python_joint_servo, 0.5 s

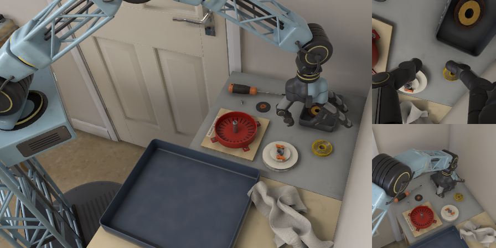R joints 25 54 1 75 -2 50 8, 803 -332 72, 0 -1 -100, 86 -51 0, 44, tips 0 -35 176, 30 124 157, 0 33 178, -30 125 157. Torso joints 515. Base. Camera 275 -908 936, 19 65 -74, 90 -42 -14
arm.servo_j([0.428, 0.949, 0.019, 1.316, -0.034, 0.875, 0.146])
arm.gripper.move(0.044)
arm.move_thumb(0.000, -0.035, 0.176)
arm.move_index(0.030, 0.124, 0.157)
arm.move_middle(0.000, 0.033, 0.178)
arm.move_ring(-0.030, 0.125, 0.157)
torso.move(0.515)
base.move(0.000, 0.000, 0.000)

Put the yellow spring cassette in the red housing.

arm.servo_j([0.587, 0.982, 0.208, 1.276, -0.234, 0.906, -0.620])
